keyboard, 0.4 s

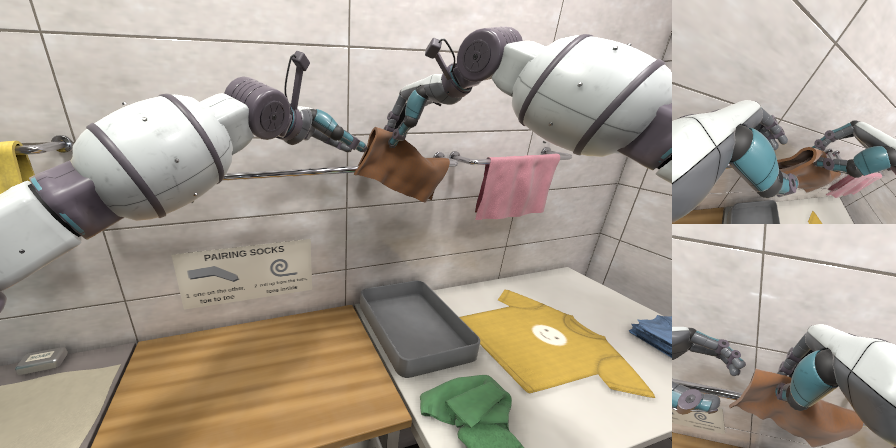R 134 77 744, -45 88 17, -13 -26 96, 2, tips 21 44 152, 30 66 154, 6 67 153. L 37 84 701, 86 44 26, 28 1 -96, 57, tips 21 -19 153, 30 -97 155, 6 -97 154. Base. Head -15 22. Camera 1449, 0 37 93, 100 0 0

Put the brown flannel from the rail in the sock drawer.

R> x2 L> d3 f2 w1
